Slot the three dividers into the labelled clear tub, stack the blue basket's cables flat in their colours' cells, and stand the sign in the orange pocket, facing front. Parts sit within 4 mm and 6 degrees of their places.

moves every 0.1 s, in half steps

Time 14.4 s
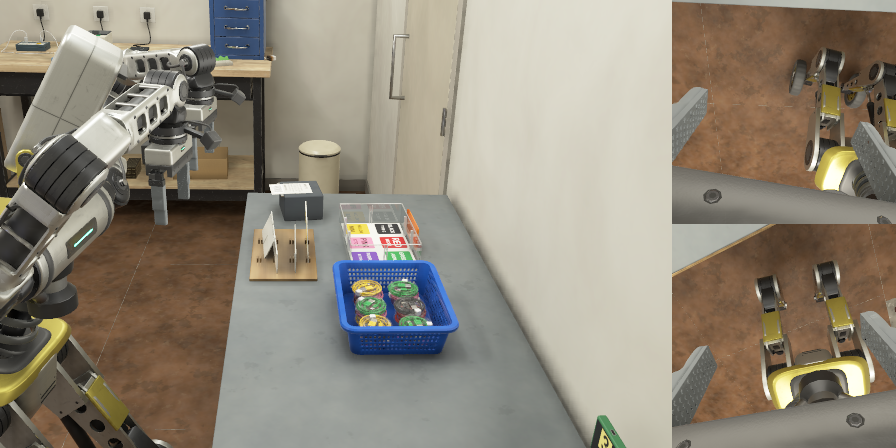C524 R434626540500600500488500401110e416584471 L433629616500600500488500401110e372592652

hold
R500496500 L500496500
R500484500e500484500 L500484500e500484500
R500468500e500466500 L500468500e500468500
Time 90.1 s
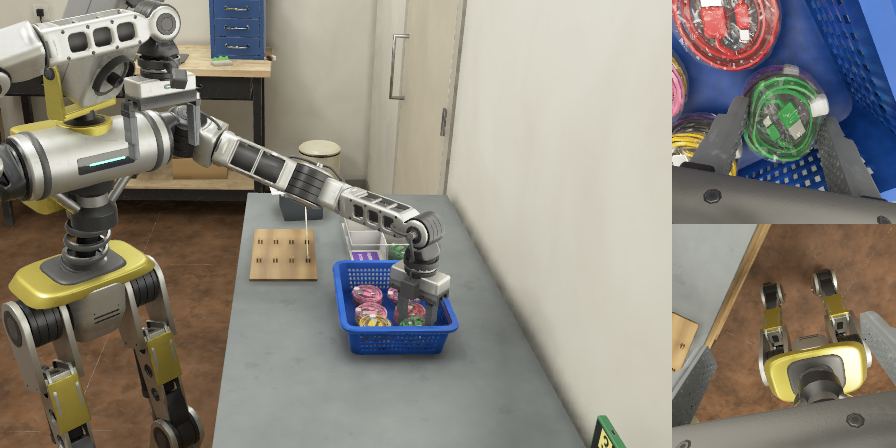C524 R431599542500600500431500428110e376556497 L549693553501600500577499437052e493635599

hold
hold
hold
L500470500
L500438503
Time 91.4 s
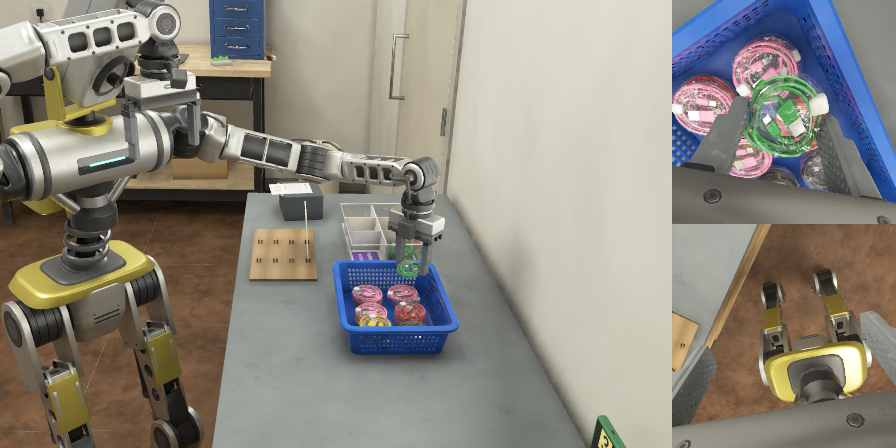C524 R431599542500600500431500428110e376556497 L550676586500600500577500437052e495634632

L500502612
L500502612
L498502610
L498502610
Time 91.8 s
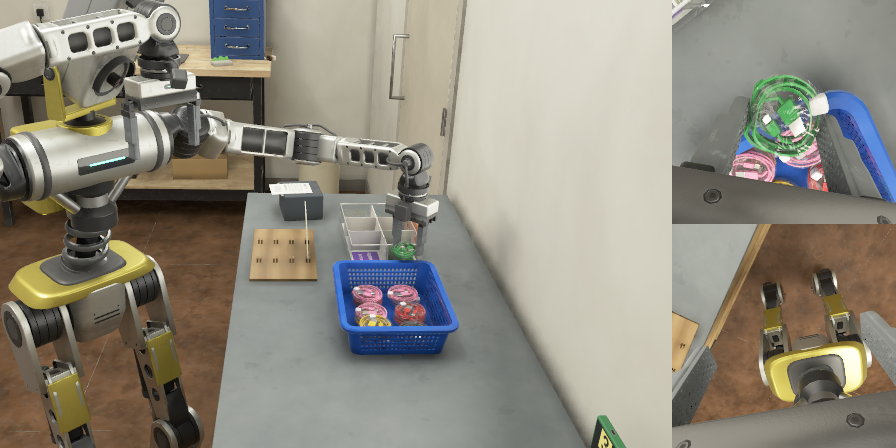C524 R431599542500600500431500428110e376556497 L550677614500600500577500437052e490630650

L500502612
L500500612
L499500609
L500502604
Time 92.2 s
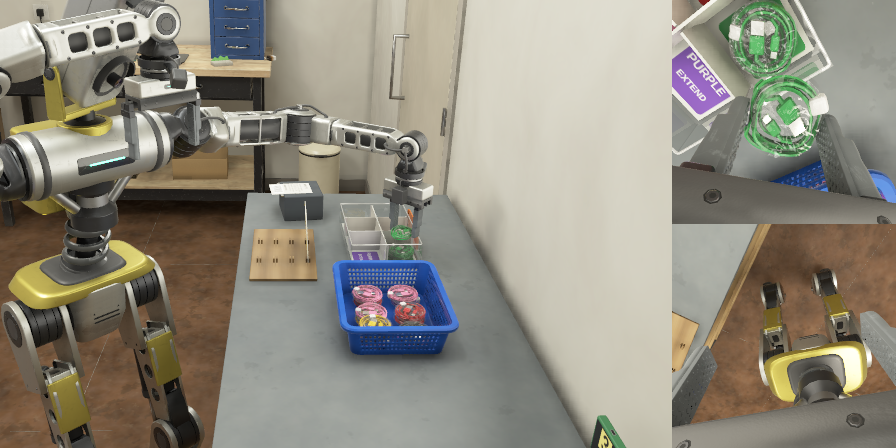C524 R431599542500600500431500428110e376556497 L550677638500600500577500437052e483621663

L499512579
L499522549
L499516522
L500506507
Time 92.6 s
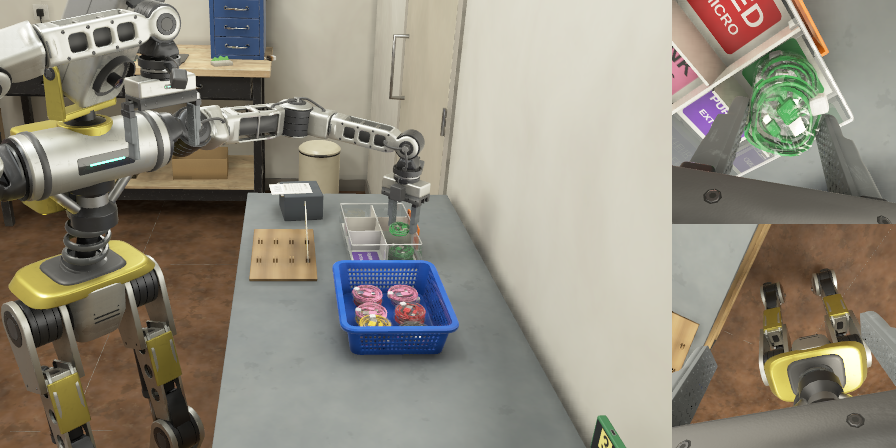C524 R432599542500600500431500428110e376556497 L550680647500600500577500437052e481617666

hold
hold
L500526497
L500550497
L500556500502498501500
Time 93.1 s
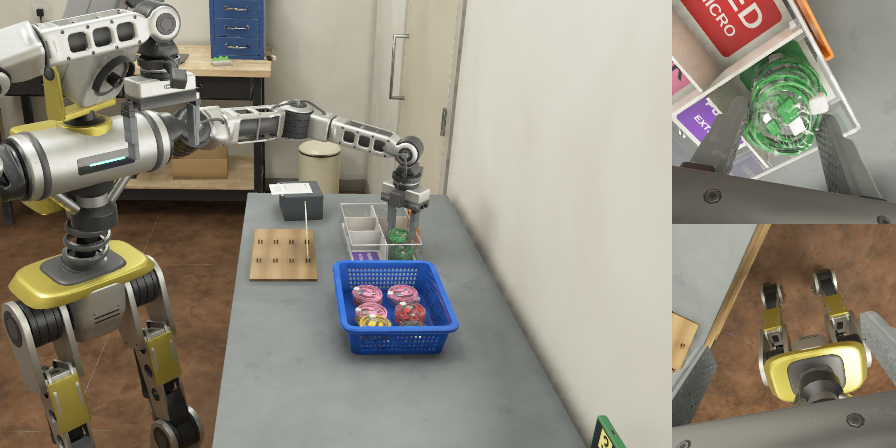C524 R431599542500600500431500428110e376556497 L550686647499600500577500437052e481619666

L500542500501498498513
L500524500
hold
L500500500
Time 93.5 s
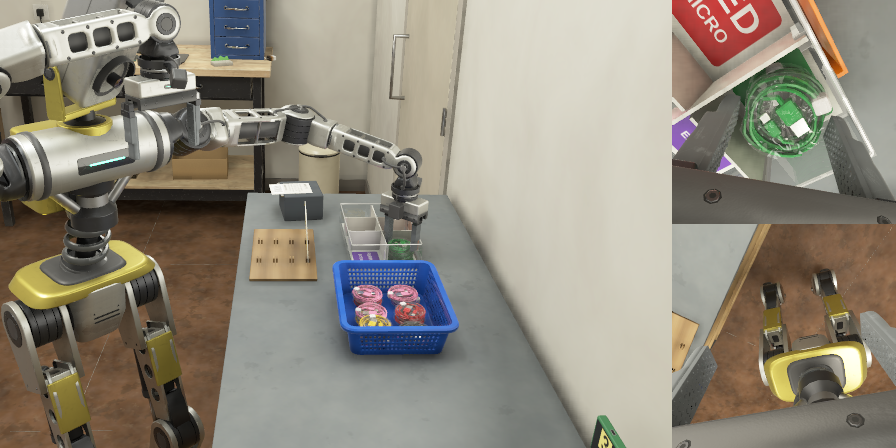C524 R431599542500600500431500428110e376556497 L550692647500600500578500437065e481621665

hold
hold
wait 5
L500464500
L500430497
